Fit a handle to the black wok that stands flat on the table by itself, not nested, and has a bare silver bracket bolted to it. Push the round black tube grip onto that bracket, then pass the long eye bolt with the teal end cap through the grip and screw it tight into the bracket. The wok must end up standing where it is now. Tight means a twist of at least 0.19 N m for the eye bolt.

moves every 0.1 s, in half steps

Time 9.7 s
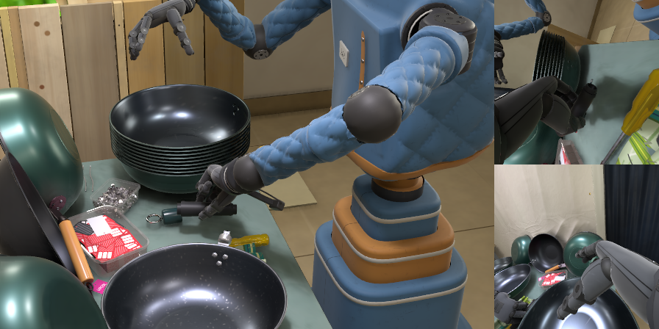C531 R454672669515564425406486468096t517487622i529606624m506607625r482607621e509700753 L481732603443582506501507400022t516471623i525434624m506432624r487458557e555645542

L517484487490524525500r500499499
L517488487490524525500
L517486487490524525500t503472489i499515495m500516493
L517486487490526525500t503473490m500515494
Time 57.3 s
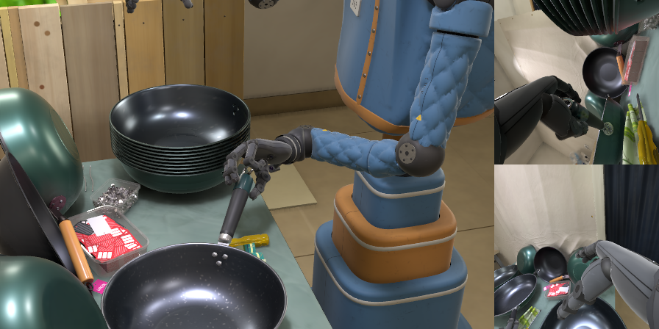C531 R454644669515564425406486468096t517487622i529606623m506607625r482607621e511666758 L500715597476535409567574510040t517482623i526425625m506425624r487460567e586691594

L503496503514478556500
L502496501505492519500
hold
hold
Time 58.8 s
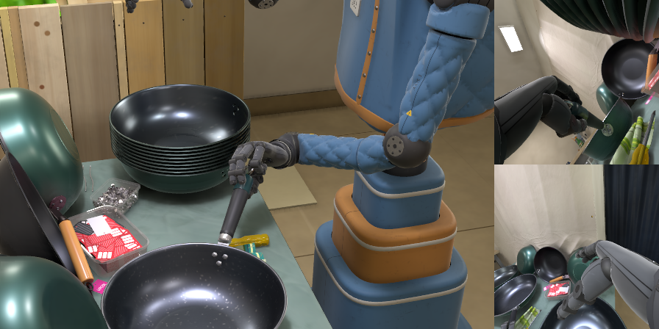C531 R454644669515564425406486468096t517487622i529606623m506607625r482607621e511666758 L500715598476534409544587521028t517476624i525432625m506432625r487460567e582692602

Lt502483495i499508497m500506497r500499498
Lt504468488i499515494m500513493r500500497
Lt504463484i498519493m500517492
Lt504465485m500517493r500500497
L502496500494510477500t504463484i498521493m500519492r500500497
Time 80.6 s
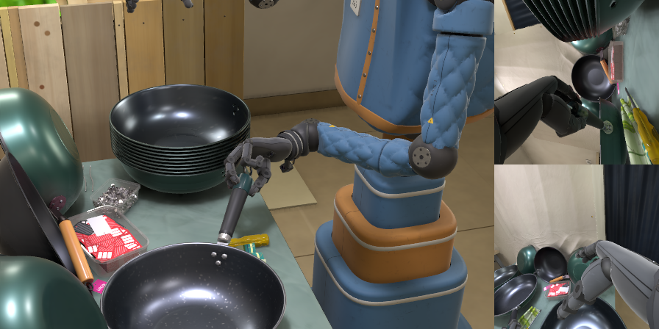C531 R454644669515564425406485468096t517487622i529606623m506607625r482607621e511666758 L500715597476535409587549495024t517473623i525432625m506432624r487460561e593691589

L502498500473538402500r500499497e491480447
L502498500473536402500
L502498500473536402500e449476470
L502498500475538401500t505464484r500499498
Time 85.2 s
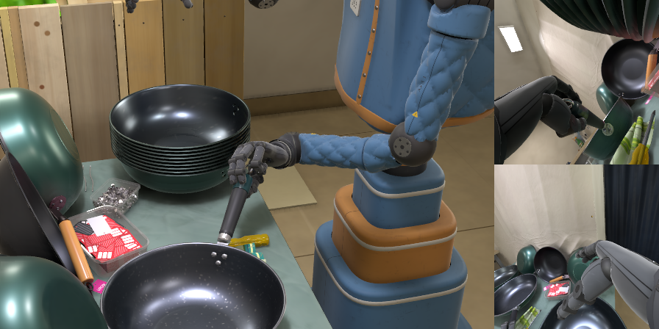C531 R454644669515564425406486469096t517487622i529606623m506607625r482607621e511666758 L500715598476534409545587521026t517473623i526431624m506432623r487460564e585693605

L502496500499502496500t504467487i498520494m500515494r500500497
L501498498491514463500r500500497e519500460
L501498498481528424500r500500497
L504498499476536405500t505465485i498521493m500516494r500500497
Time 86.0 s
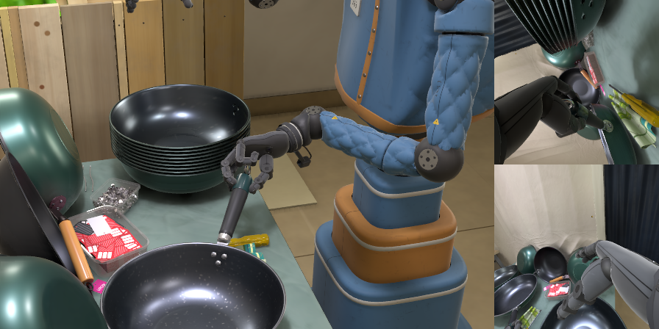C531 R454644669515564425406486469096t517487622i529606623m506607625r482607621e511666758 L500715597476534409597513479025t516473623i526431624m506432624r487459558e594690585

L502498500473538404500
L502500500475538401500t506463484r500499499
L502500500475536401500
L502500500473536400500
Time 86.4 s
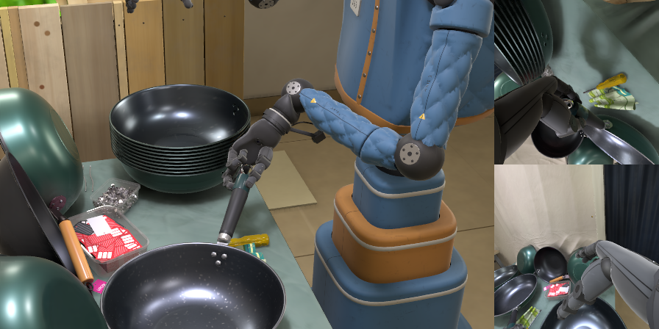C531 R454644669515564425406486468096t517487622i529606623m506607625r482607621e511666758 L500715597475534409563434458025t516473623i525431625m506432624r487458557e581685580

L502498500473534404500
L502498500483522434500
L502498500495508472500
hold
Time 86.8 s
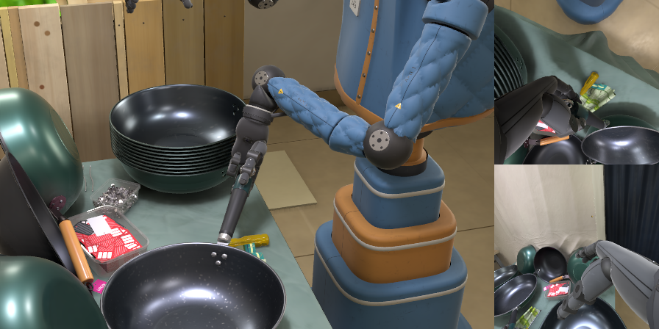C531 R454644669515564425406486468096t517487622i529606623m506607625r482607621e511666758 L500715598475534409517409461025t516473623i525431624m506433624r487458557e569681582

L504498499
Lt505468487i498519494m500514494r500499500
Lt502486496i499508498m500506498
Lt500501500i500499500m500499500r500501500
Lt500501500r500501500
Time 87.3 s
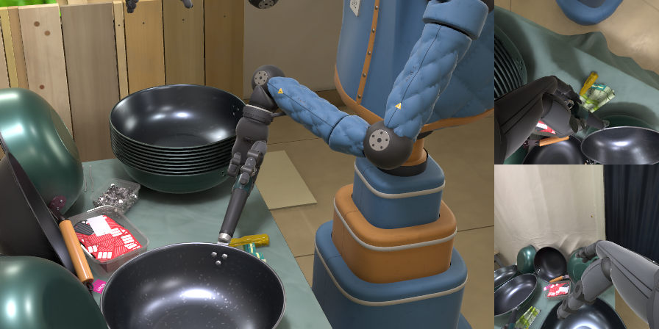C531 R454644669515564425406486469096t517487622i529606623m506607625r482607621e511666758 L500715597475534409516409461027t516475623i526431625m506432624r486457557e569681583

Lt500501500i500498500m500498500
Lt500501500i500497500m500498500
Lt500503500i500495500m500495500
Lt501506500i500495500m500494500r500501505
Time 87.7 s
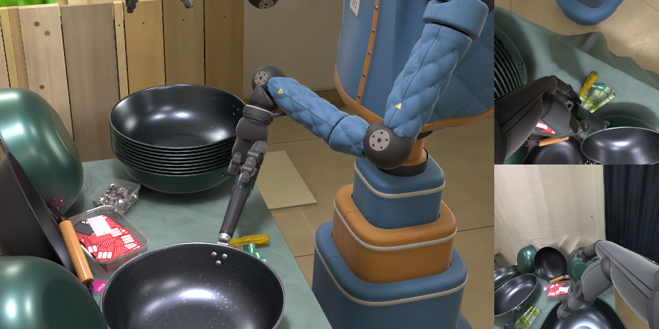C531 R454644669515564425406486469096t517487622i529606623m506607625r482607621e511666758 L500715598475534409516409461034t516478623i526428625m506429624r487458557e569681583

Li500497500
Lt501503500r500501505
L502498500501500504500t501500500m500500501r500500506
L502498500509488535500t500499500
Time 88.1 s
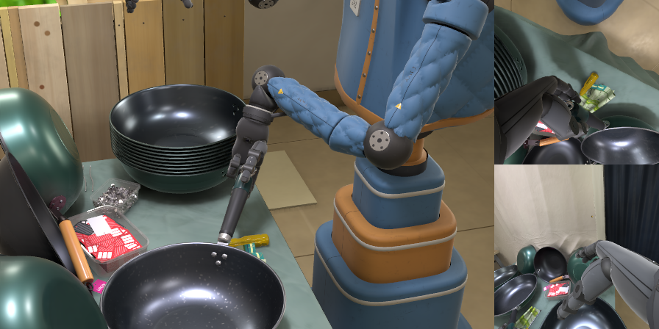C531 R454644669515564425406486469096t517487622i529606623m506607625r482607621e511666758 L500715598475535409516409461042t517483623i526425625m506425624r487460562e569681582

L501498498519472574500
L504498499524464593500
L502498500525462599500e577522493
L502498500526464601500
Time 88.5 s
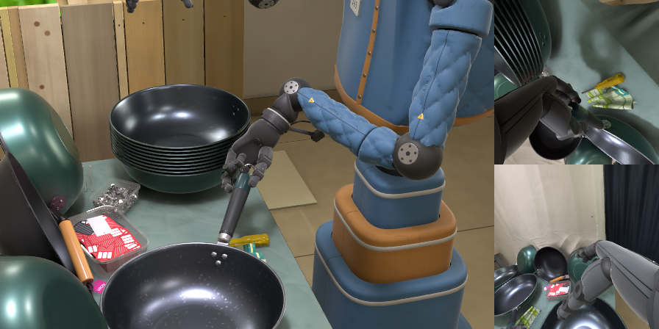C531 R454644669515564425406486468096t517487622i529606623m506607625r482607621e511666758 L500715597476534409568439460041t517482623i526425625m506425625r487459566e584686580

L502498501525466599500
L502498501525466597500e544520534
L500498502525466597500
L503498503525464597500e501518553
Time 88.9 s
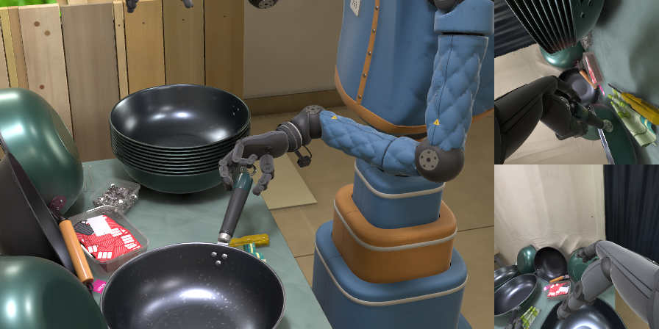C531 R454644669515564425406486468096t517487622i529606624m506607625r482607621e511666758 L500715597476535409597511479041t517482623i526425625m506425625r487459566e595691587

L503498503525464597500
L500498502525464599500
L500498500525464599500
L502496501518476570500
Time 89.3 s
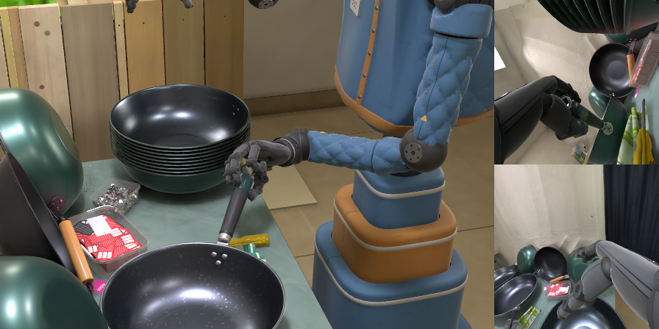C531 R454644669515564425406486468096t517487622i529606623m506607625r482607621e511666758 L500715597476534409556581516041t517482623i526425625m506425625r487459566e588694603

L502496501507490527500
hold
hold
Lt500499500i500501500m500502500
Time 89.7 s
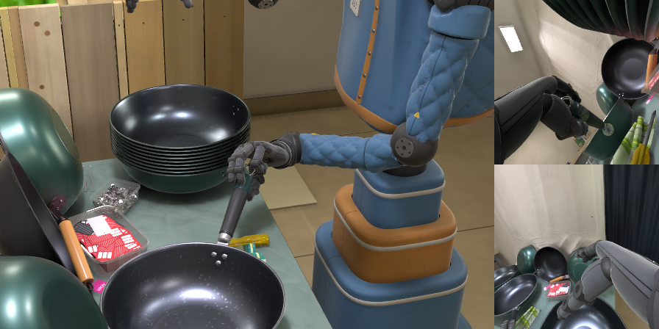C531 R454644669515564425406486468096t517487622i529606623m506607625r482607621e511666758 L500715597475534409545587521041t517482623i526425625m506425625r487459566e586693606

Lt500494500i499507500m500507500
Lt500488500i499512500m500512500
Lt500489500m500506500
Lt501500500i500501500m500503500
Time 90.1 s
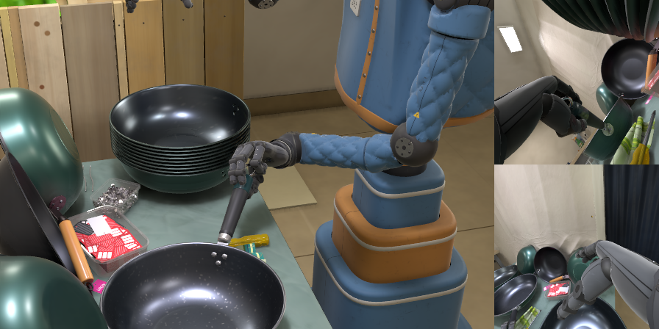C531 R454644669515564425406486468096t517487622i529606623m506607625r482607621e511666758 L500715598475534409545587521028t516476624i525432625m506433626r487459566e586693606

Lt501491497i500505498m500505497
Lt503475492i499513496m500513494r500500497
Lt504462484i498520493m500519491
Lt505462484i498520493m500519491r500500497
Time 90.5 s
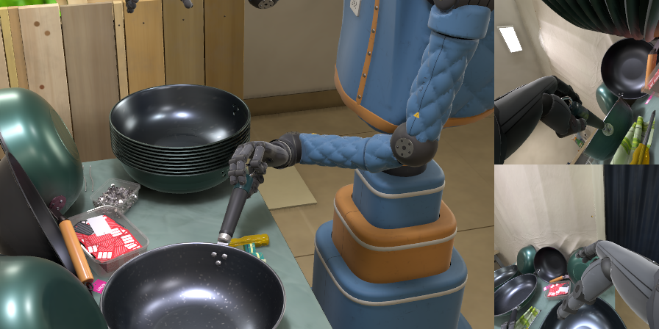C531 R454644669515564425406486468096t517487622i529606623m506607625r482607621e511666758 L500715597476534409545587521025t516474623i525432625m506433624r487459564e586693606

L502498500493512471500t505462484i498522493m500520491r500500497
L502498500482526430500e538498439
L504498499477534409500r500500497
L504498499474536405500t505463484i498521492r500500497
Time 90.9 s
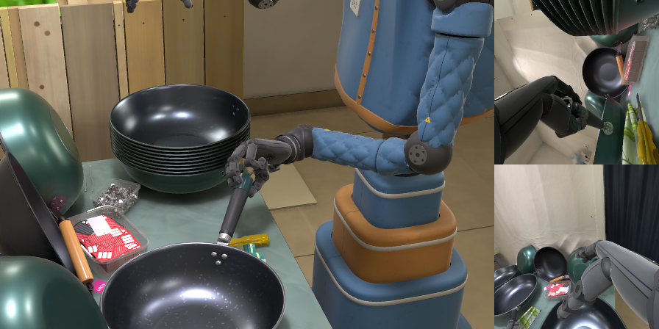C531 R454644669515564425406486468096t517487622i529606623m506607625r482607621e511666758 L500715597476535409580560502024t516474623i525433625m506434624r487459561e593693595

L502498500474536407500t505464485i498520493m500519492e518484440
L502498500474536407500t505466486i498519493m500518492r500499497
L502498500474536405500t505467487i499518494m500517493e479482456
L500498500475536403500
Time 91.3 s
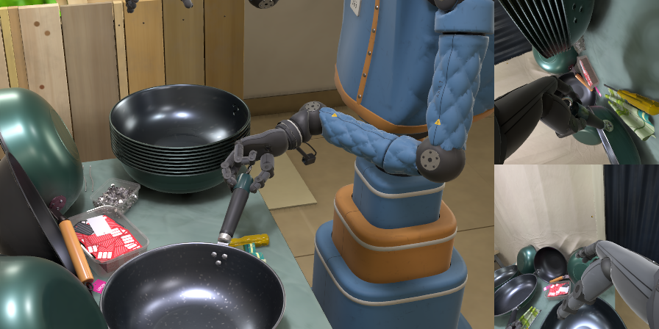C531 R454644669515564425406486468096t517487622i529606623m506607625r482607621e511666758 L501715597476534409595491471025t516474623i525433625m506434624r487458557e594689584

L500498500475536401500r500499499
L502500500475538401500
L502500500475538401500t504468488
L502500500473536402500
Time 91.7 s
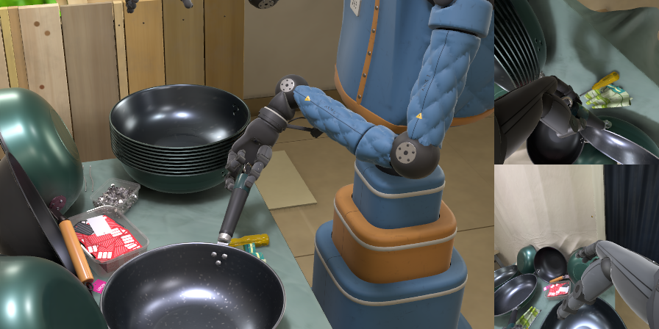C531 R454644669515564425406486468096t517487622i529606623m506607625r482607621e511666758 L500715597475534409551425458025t517474623i525433625m506434624r486457556e579685581

L502498500480528422500
L502498500491512463500i499517494m500516493
L504498499498502490500
hold
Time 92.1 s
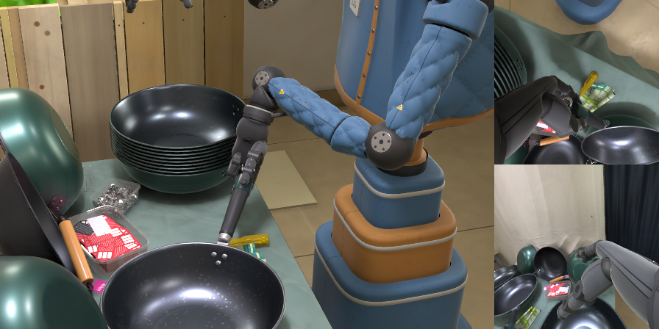C531 R454644669515564425406486468096t517487622i529606623m506607625r482607621e511666758 L500715597475534409516409462025t517474623i525433625m506434625r486457556e570682584

hold
Lt502482495i499510498m500509497
Lt500498500i500501500m500501500
Lt500501500i500499500m500499500
Lt500501500i500499500m500498500
L502498500t500501500i500498500
Lt500502500i500498500m500498500
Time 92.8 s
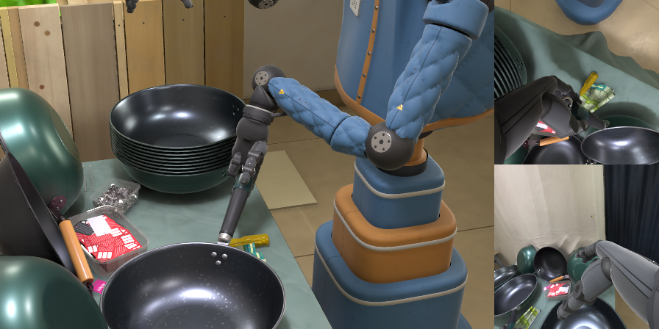C531 R454644669515564425406486469096t517487622i529606623m506607625r482607621e511666758 L500715597475534409516409461030t517477624i526431625m506432625r486457556e570682584

Lt500507500i501492500m500493500r500501503
Li501494500r500501505
Lt500503500i500496500r500501505
Lr500501506
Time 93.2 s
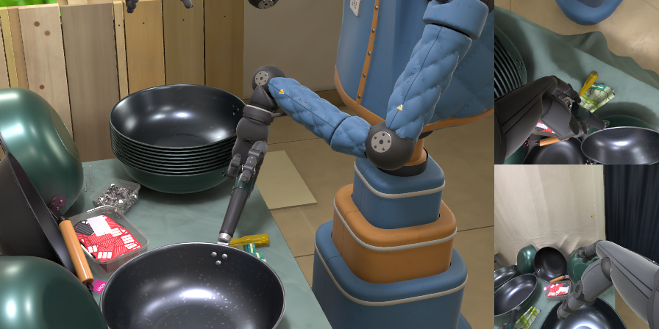C531 R454644669515564425406486468096t517487622i529606623m506607625r482607621e511666758 L500715597475534409516409461042t517483624i526424625m506425625r487459561e570682584

L502498500505492519500r500501505
L502498500515478558500t500499500r500501504
L502498500524466587500
L504498499527464598500r500500501e580520488
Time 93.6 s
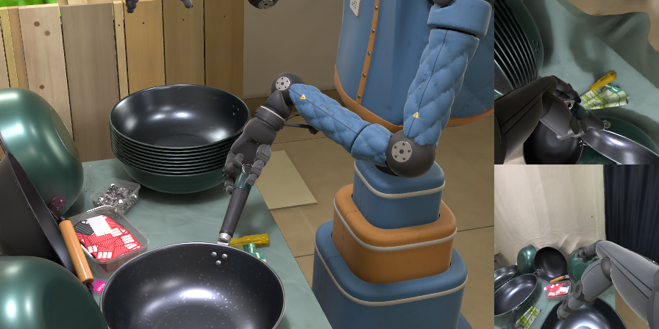C531 R454644669515564425406486468096t517487622i529606623m506607625r482607621e511666758 L500715597476535409562434458041t517482624i526424625m506425625r487460566e580686582

L502498500526464601500r500500501
L502498500525464599500
L502498501525464597500e551520530
L502498501525464597500
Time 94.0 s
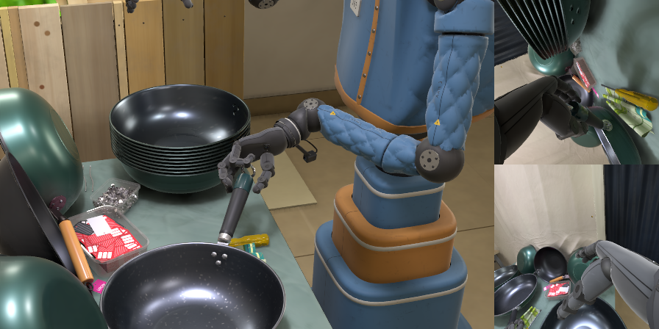C531 R454644669515564425406486468096t517487622i529606623m506607625r482607621e511666758 L500715597477535409597504476041t517482624i526424625m506425625r487460567e594690585

L502498501522466595500e510516547
L500498502522466595500
L500498502524466595500
L502500501525464597500
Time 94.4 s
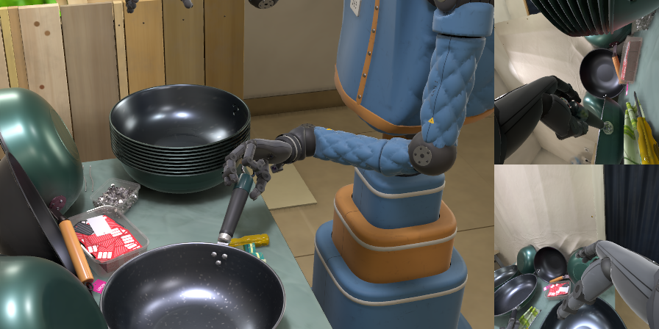C531 R454644669515564425406486468096t517487622i529606623m506607625r482607621e511666758 L500715597476535409571570508041t517482624i526424625m506425625r487460567e594693597

L502498501522468585500
L500496502512482548500
hold
L504498499500500502500
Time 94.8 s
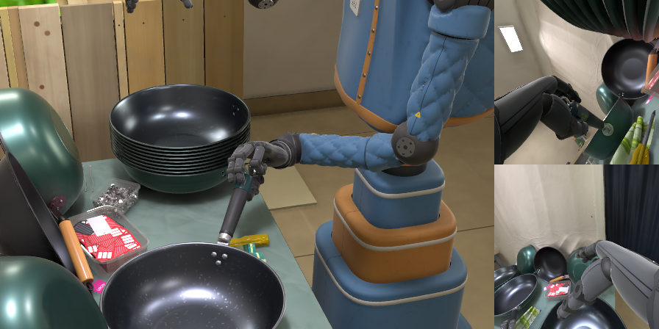C531 R454644669515564425406486468096t517487622i529606623m506607625r482607621e511666758 L500715598476534409545587521041t517482624i526424625m506425625r487460567e587694607

hold
L502498500
Lt500496500i500505500m500505500
Lt500490500i499511500m500510500
Lt500488500i499512500m500512500
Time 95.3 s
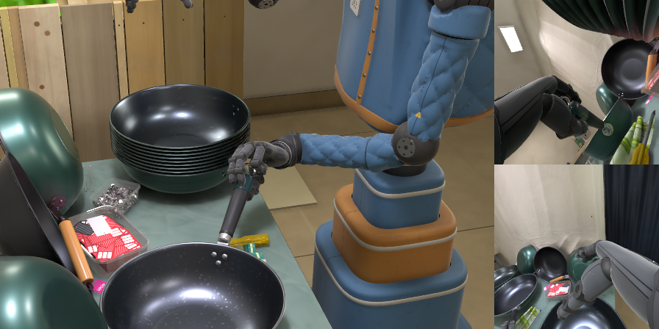C531 R454644669515564425406486469096t517487622i529606623m506607625r482607621e511666758 L500715598475534409545587520037t517480624i526427625m506427625r487460567e587694607

Lt501493499i500504499m500504499r500500499
L502498500t502481495i499509497m500508496r500500497
Lt504467487i499516494m500515492
L502498500497504488500t504462483i498519493m500518491r500500497
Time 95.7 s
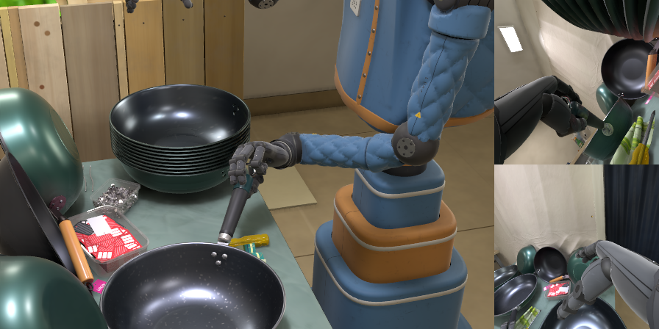C531 R454644669515564425406486468096t517487622i529606623m506607625r482607621e511666758 L500715598475534409545587520026t517474624i525431625m506432625r487460565e587694607

L502498500487518450500t504461483i498522493m500520492r500500497e527500454
L501498498479532417500m500520492r500500497
L503498497476536407500t505462483r500500497
L504498499474536405500r500500497e527488437
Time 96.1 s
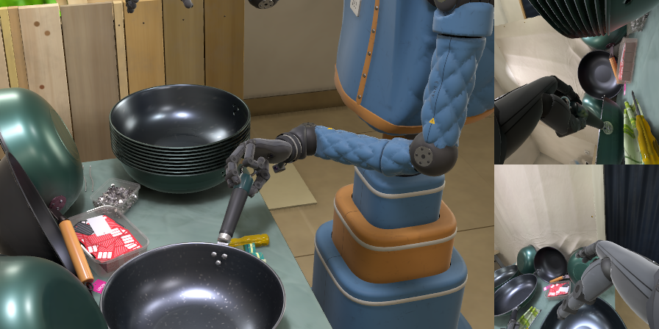C531 R454644669515564425406486468096t517487622i529606623m506607625r482607621e511666758 L500715597476535409580560502025t516473623i525432625m506433625r487460561e595693595

L502498500474536405500t506464484i498520493m500519492
L502496500474536407500t505466486i498519494m500518493r500499497e491484455
L502498500474536407500t505467487
L502498500474536405500i499518494m500517493
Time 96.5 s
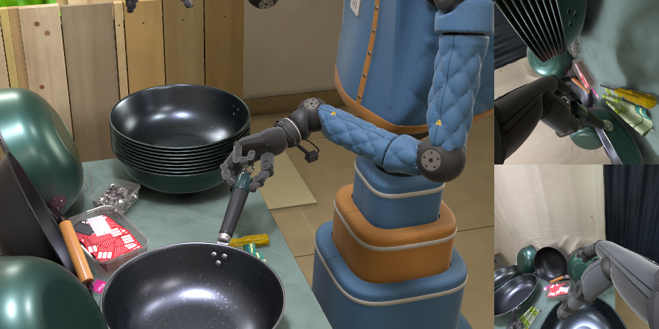C531 R454644669515564425406485468096t517487622i529606623m506607625r482607621e511666758 L500715597475534409593482468025t516473623i525432625m506433625r487459558e594690585

L500498500475536403500t505468487r500499499e432480482
L500498500475536403500t505468488
L502500500475536401500
L502500500476534405500
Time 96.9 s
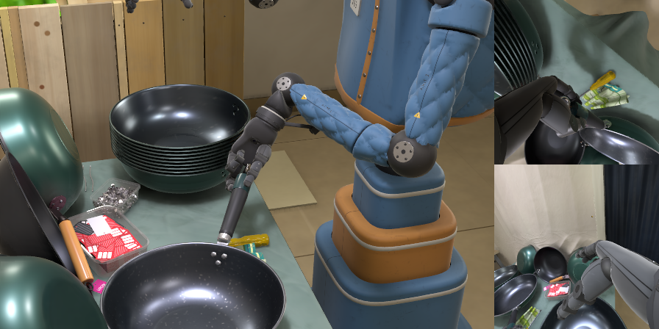C531 R454644669515564425406486469096t517487622i529606623m506607625r482607621e511666758 L500715597475534409544421458025t517474623i525432625m506433625r487458557e578685583

L502498500484522438500
L502498500494508477500
hold
hold
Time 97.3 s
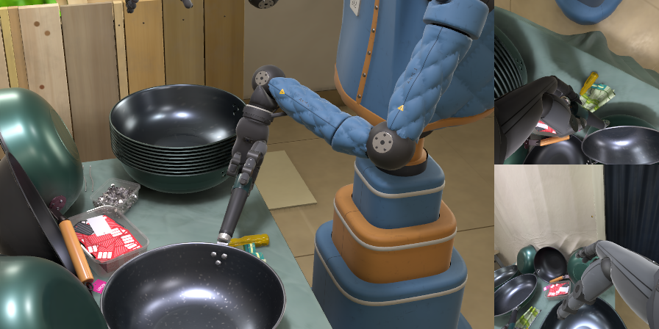C531 R454644669515564425406486468096t517487622i529606623m506607625r482607621e511666758 L500715597475534410516409461025t517474623i525432625m506433625r487458557e570683585

Lt503474491i499514496m500513495r500499500
Lt501490498i500505499m500505499
Lt500501500i500499500m500499500r500501500
Lt500501500r500501500
Lt500501500i500498500m500498500
Lt500501500i500498500m500498500
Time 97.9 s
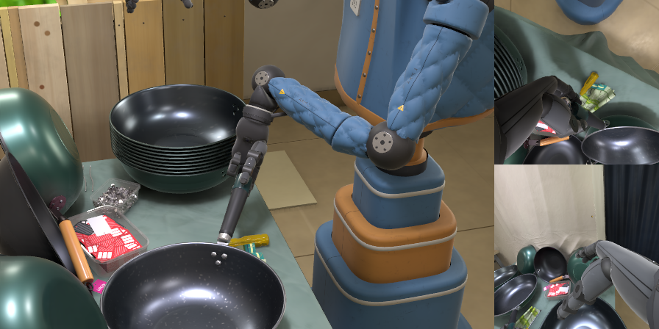C531 R454644669515564425406486468096t517487622i529606623m506607625r482607621e511666758 L500715598475534409516409461030t516477624i526431625m506431625r487458557e570683585

Lt500504500i500495500m500495500r500500501
Lt500507500i501494500m500493500r500501505
Lt501506500m500495500r500501507
Lt500502500i500498500r500502506
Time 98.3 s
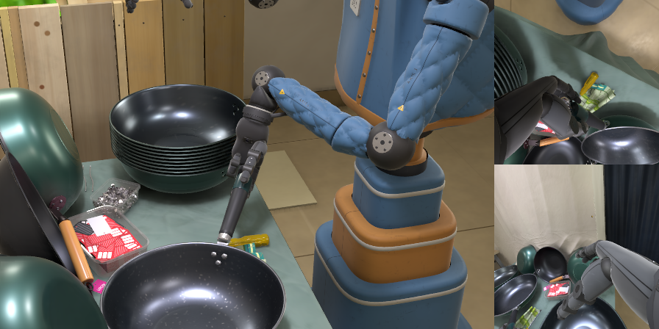C531 R454644669515564425406486468096t517487622i529606623m506607625r482607621e511666758 L500715598475534410516409461042t517483624i526425625m506425625r487459561e570683585

L502498500501498504500t500499500r500501505
L502498500510484539500
L502498500520470578500r500499502
L504498499526464595500
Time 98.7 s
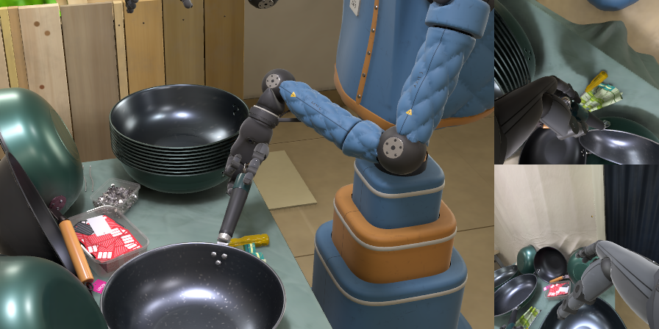C531 R454644669515564425406486468096t517487622i529606623m506607625r482607621e511666758 L500715597476534409546422458041t517482624i526425625m506425625r487460566e578685583

L504496499527464598500r500500501
L502496500525464597500
L502498501524464595500e557518521
L502498501524466595500
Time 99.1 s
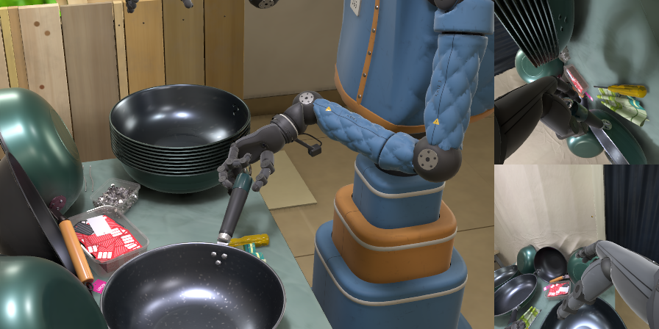C531 R454644669515564425406486468096t517487622i529606623m506607625r482607621e511666758 L500715597477535409591474467041t517482624i526425625m506425625r487460567e594690585

L502498501522466595500e522516540
L502498501522466595500
L500498502524466595500
L500498502524464595500e459510566
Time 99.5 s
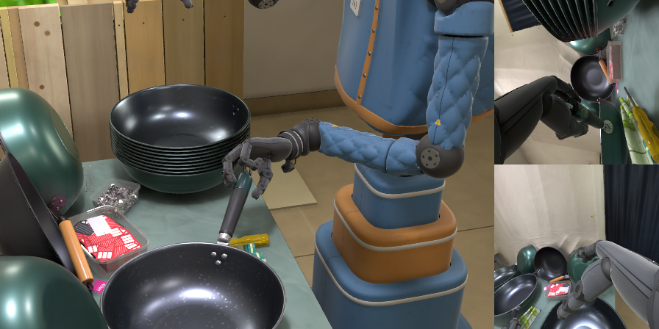C531 R454644669515564425406486468096t517487622i529606623m506607625r482607621e511666758 L500715597476535409584554499041t517482624i526425625m506425625r487460567e596693596

L500498502525464597500
L500496502519474574500
L502496501508488533500
hold
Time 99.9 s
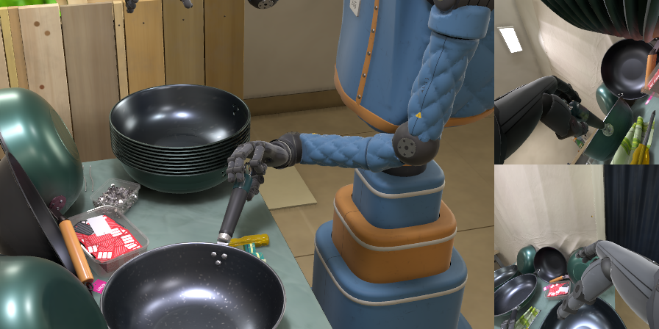C531 R454644669515564425406486468096t517487622i529606623m506607625r482607621e511666758 L500715598475534409545587520041t517482624i526425625m506425625r487460567e587694607

hold
Lt500499500i500501500m500501500
Lt500493500i499507500m500507500
Lt500488500i499512500m500512500
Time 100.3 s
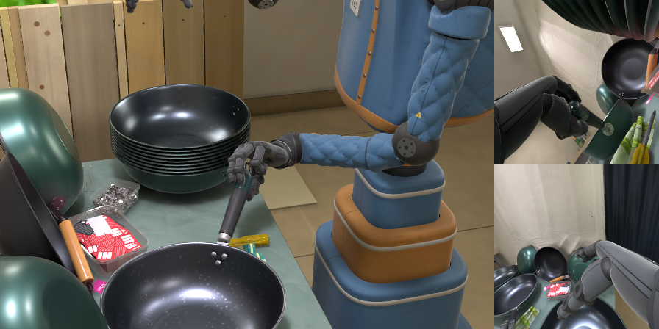C531 R454644669515564425406486468096t517487622i529606623m506607625r482607621e511666758 L500715597476534409545587521038t517481624i526426625m506426625r487460567e587694607

Lt501494499i500503499m500503499
Lt502482495i499508497m500507496r500500498
Lt504469488i499515495m500513493r500500497
Lt504462484i498520494m500517493
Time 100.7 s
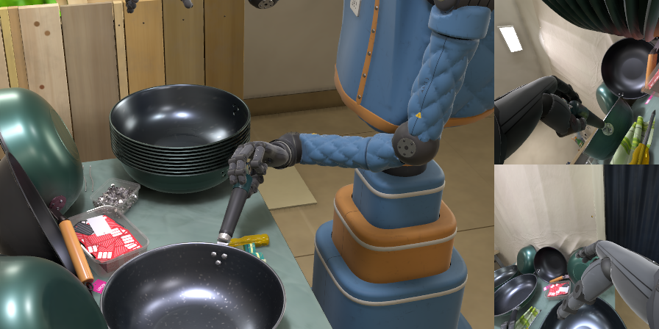C531 R454644669515564425406486468096t517487622i529606623m506607625r482607621e511666758 L500715597476534409545587521026t517473623i526430624m506432623r487460565e587694607

L502498500494510475500t503471489i499517495m500513495r500500497
L502498500483526434500t503475491i499516496m500512496r500500497
L502498500477534411500
L502498500474536405500t504471489i499518495m500514495r500500497e534490431
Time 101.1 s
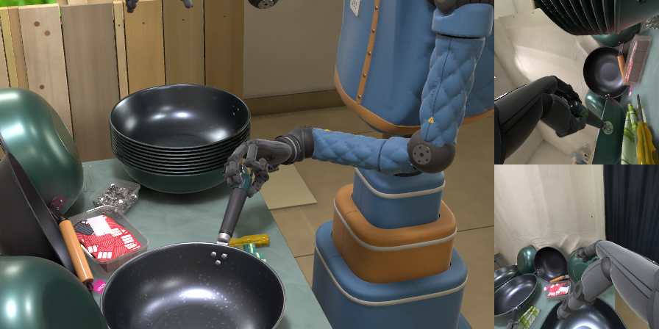C531 R454644669515564425406485468096t517487622i529606623m506607625r482607621e511666758 L500715597476535409579562503025t516473623i526430624m506432624r487460562e595694599

L502498500474536407500t505466486i498521494m500517494e511484431
L502498500475536409500t505464484i498522493m500518493r500500497
L502498500475534409500r500499498e483484457
L502498500474534407500m500517493r500499498
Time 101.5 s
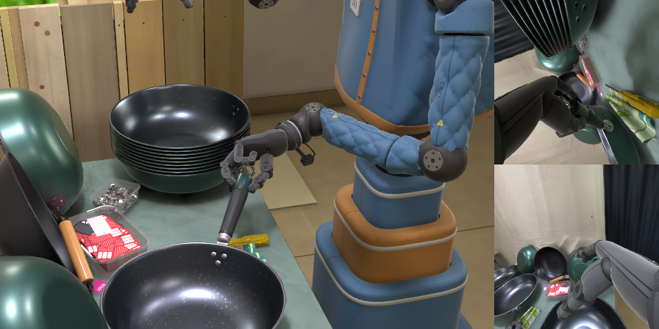C531 R454644669515564425406486469096t517487622i529606623m506607625r482607621e511666758 L500715597475534409596495472025t516473623i526431624m506433624r487460558e595690586

L502500500476534405500
L502500501475536403500e428480485
L502500500475536401500r500499499
L502498500475536401500
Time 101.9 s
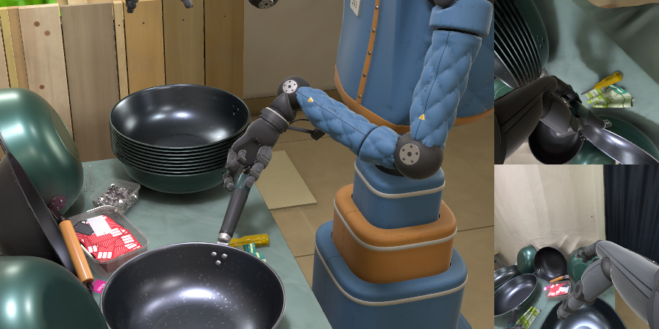C531 R454644669515564425406486469096t517487622i529606623m506607625r482607621e511666758 L500715597475534409564435458024t516473623i526431624m506433624r487459557e581686583

L502498501478532413500
L502498501488518452500
L504498499496504484500
Lt504468487i498519494m500515494r500499499
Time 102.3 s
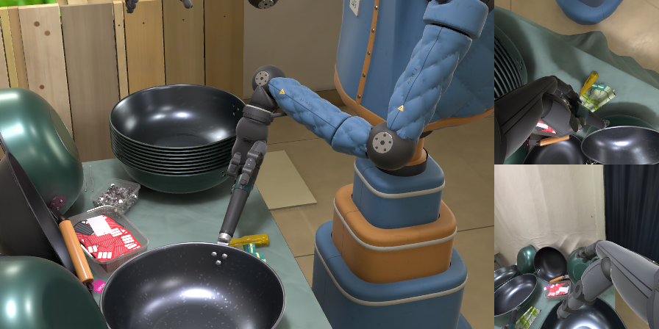C531 R454644669515564425406486468096t517487622i529606623m506607625r482607621e511666758 L500715597475534409516409461024t516473623i526431624m506433624r487458557e570683585

Lt503475491i499515496m500511496
Lt502482494i499511497m500508497
Lt501494499i500503499m500503499r500501501
Lt500499500i500499500m500499500r500501501
Lt500501500i500498500
